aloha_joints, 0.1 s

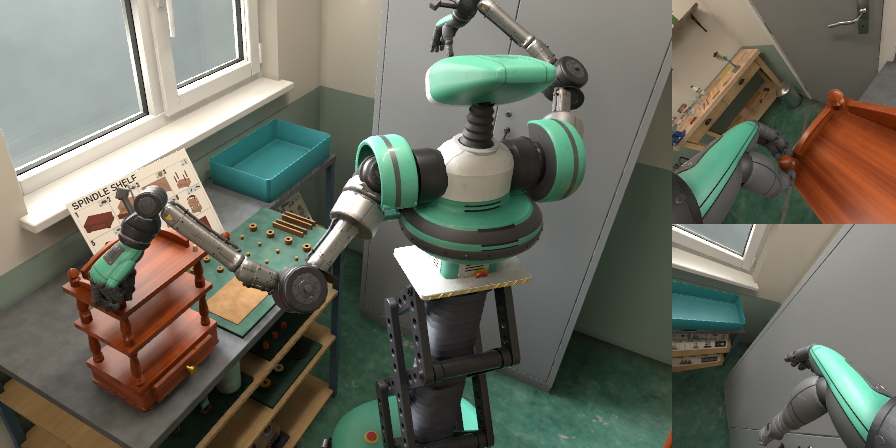R joints 113 37 -74 79 -103 94 -140, 556 -169 570, 0 0 -100, 100 0 0, 96, tips 15 -12 123, 21 106 124, 4 106 125, -13 107 122, -28 104 102. L joints -47 40 102 93 28 -103 39, -63 775 339, 4 -6 -100, 41 -91 7, 14, tips 15 -31 124, 24 -62 125, 6 -59 125, -10 -42 56, -22 -42 51. Torso joints 366. Base. Camera -981 619 1112, 79 -24 -57, -27 -96 3
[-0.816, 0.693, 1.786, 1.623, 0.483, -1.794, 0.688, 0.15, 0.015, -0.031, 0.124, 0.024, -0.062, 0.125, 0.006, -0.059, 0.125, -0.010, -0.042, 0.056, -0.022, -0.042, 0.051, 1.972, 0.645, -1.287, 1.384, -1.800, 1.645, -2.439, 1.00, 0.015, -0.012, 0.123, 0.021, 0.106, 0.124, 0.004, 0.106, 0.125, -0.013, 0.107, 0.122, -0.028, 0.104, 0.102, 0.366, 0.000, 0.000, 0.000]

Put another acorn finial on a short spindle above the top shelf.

[-0.817, 0.694, 1.787, 1.622, 0.483, -1.795, 0.688, 0.00, 0.015, -0.034, 0.124, 0.024, -0.060, 0.125, 0.006, -0.058, 0.125, -0.010, -0.043, 0.056, -0.021, -0.041, 0.051, 1.972, 0.644, -1.287, 1.384, -1.800, 1.645, -2.439, 1.00, 0.015, -0.012, 0.123, 0.021, 0.106, 0.124, 0.004, 0.106, 0.125, -0.013, 0.107, 0.122, -0.028, 0.104, 0.102, 0.366, 0.000, 0.000, 0.000]
